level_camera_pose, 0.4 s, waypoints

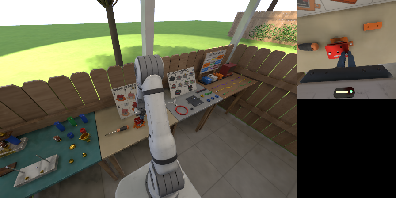R -56 682 547, 0 100 -1, 90 0 43, 8. Base. Camera 768, 0 65 76, 100 0 0
R486670387500600499590500543008 B500500500

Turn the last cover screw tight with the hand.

R486670387501600500591500542018
